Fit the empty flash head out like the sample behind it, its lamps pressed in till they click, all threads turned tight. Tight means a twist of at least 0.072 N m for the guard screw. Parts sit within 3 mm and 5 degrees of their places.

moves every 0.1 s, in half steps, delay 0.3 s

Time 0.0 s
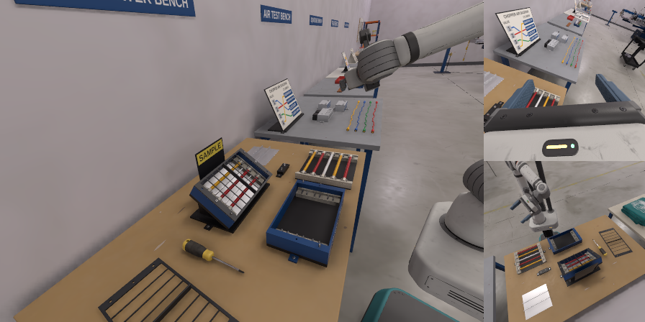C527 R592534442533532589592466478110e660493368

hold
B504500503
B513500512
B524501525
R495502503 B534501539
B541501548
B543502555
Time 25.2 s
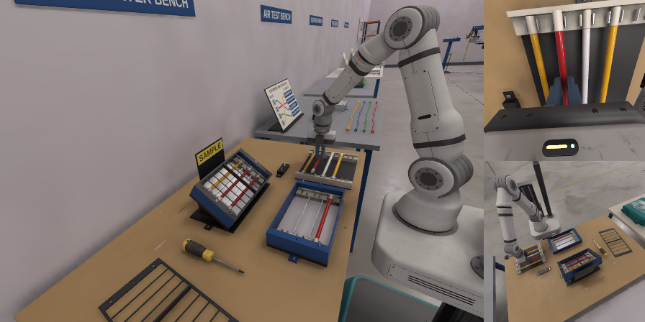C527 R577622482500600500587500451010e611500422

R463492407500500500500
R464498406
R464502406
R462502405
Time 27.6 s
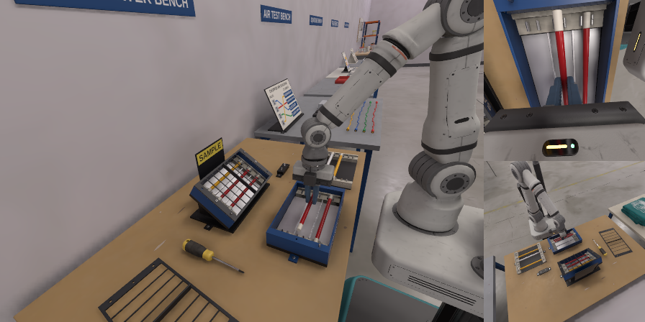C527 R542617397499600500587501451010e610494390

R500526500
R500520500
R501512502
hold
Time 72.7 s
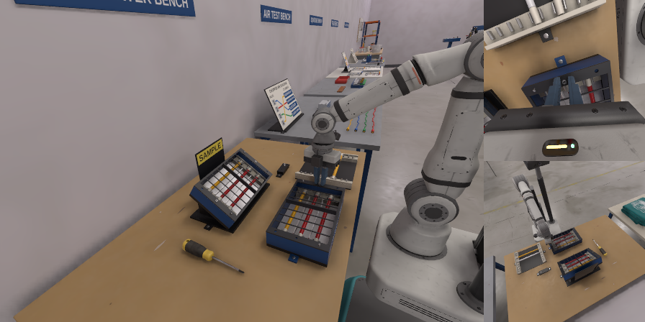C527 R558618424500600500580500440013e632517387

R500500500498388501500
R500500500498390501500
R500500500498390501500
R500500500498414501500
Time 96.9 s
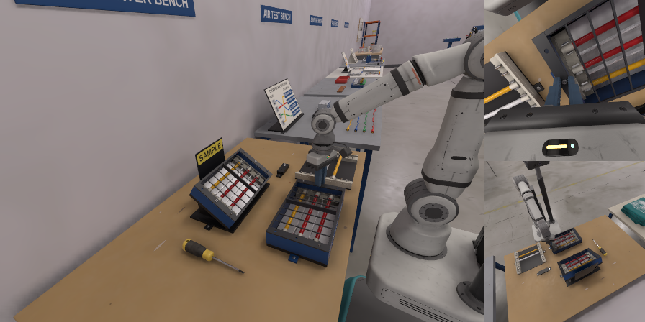C527 R558618424500600500428500431013e632517387

R500500500499392503500
R500500500500392500500
R500500500500392500500
R500500500498392501500
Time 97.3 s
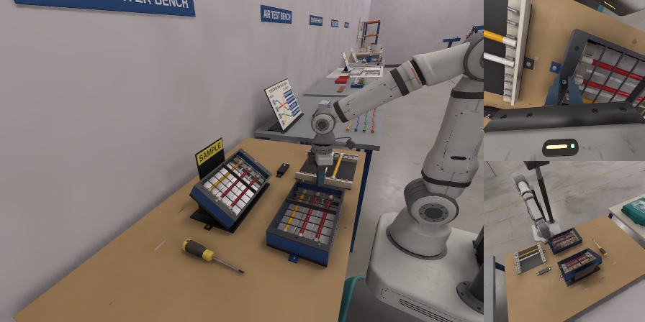C527 R558618424500600500500500400013e632517387

R500498500498392501500
R500500500498390501500
R500500500499390503500
R500500500499392503500
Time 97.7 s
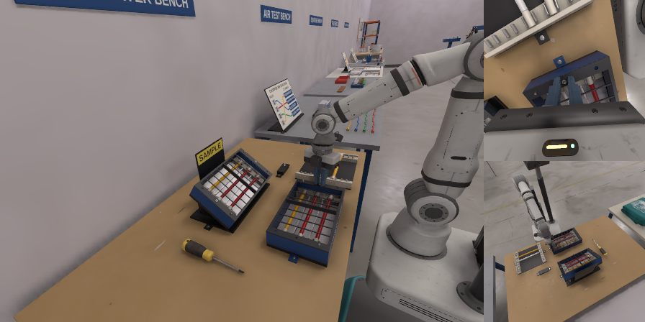C527 R558618424500600500573500432013e632517387

R500500500498392501500
R500500500500392500500
R501500502499396503500
R502500499498422501500
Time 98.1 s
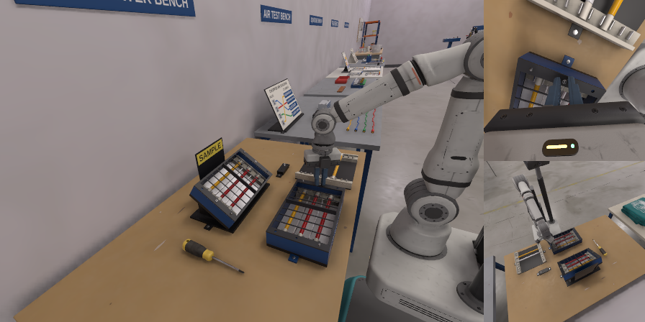C527 R558618424500600500600500507013e632517387

R500502500500452500500
R500502500500476500500
hold
hold
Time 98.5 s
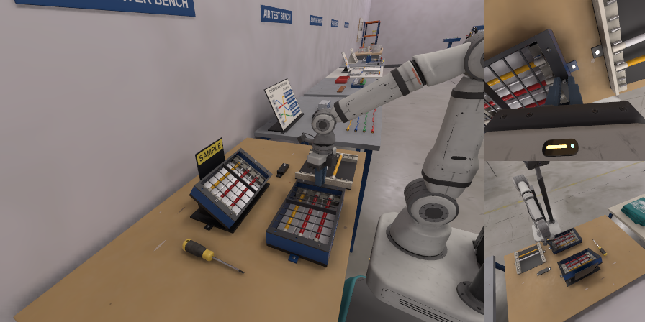C527 R558618424500600500570500571013e632517387

hold
R500500500500500500487
hold
hold
hold
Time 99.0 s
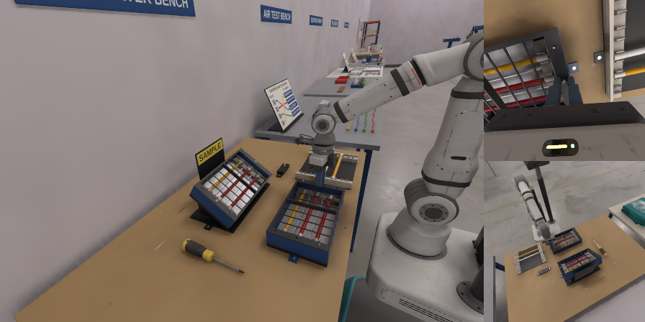C527 R558619424500600500562500578012e632517387

R500500500500524500500
R500502500502566499500
R500500500502594499500
R500500500502602499500
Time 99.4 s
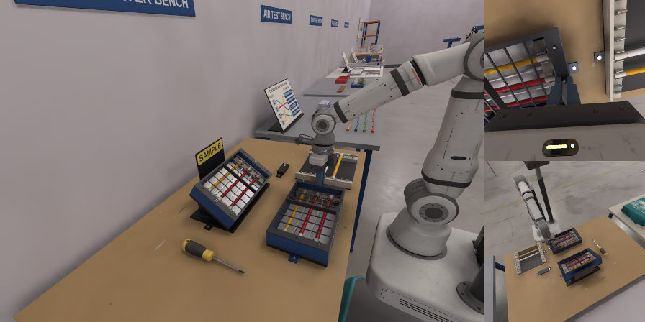C527 R558619424500600500562500578008e632517387

R500500500502604499500
R501500502501604497500
R501500502499604498500
R501500502501604497500
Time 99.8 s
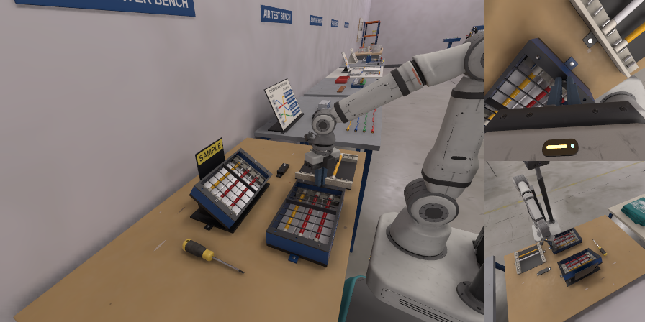C527 R558619424500600500596500528008e632517387

R501500502501604497500
R501500502501604497500
R503500501501604497500
R503500501501604497500
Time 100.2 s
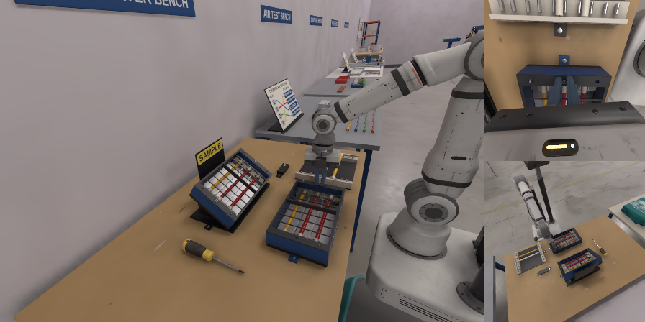C527 R558619424499600500588501452008e632517387

R503500501501604497500
R503500501501604497500
R502500499501604497500
R502500499499604498500
